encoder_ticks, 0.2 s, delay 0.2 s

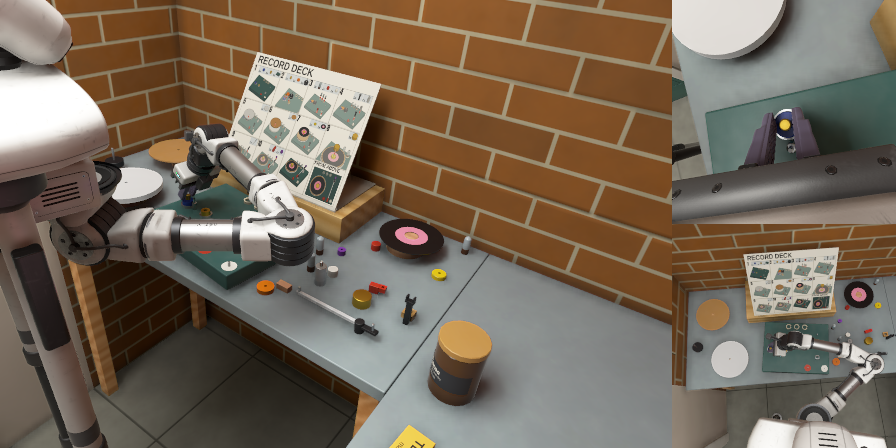R joints 46 90 -78 134 -77 67 -8, 544 236 87, -7 53 -85, 99 11 -1, 19. Torso joints 622. Base. Camera 35 -829 719, 60 60 -52, 74 -67 8
2575,3070,1161,3573,1176,2809,1954,19,622,0,0,2048

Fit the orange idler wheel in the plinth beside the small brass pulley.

2651,3088,1222,3578,1262,2905,1840,46,622,0,0,2048
